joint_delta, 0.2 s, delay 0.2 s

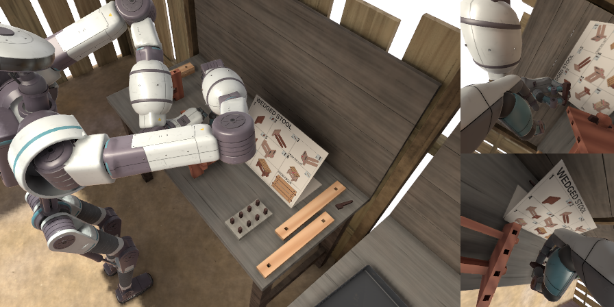R joints 112 35 -109 103 86 -105 81, 586 -177 245, -66 -27 -70, 72 -49 -49, 0, tips 24 43 132, 28 70 135, 9 55 78. L joints 126 -8 -119 123 51 -115 119, 524 -123 314, 50 46 -73, -85 13 -51, 14, tips 21 -34 153, 23 -82 154, 9 -54 93. Torso joints 532. Base. Camera 53 -945 1323, 37 48 -79, 79 -61 0

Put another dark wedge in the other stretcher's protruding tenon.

R550414396420646487617500t501505498i501494497m500500500 L500501498503496504500499t500500500i500500500m499500500 B500500500
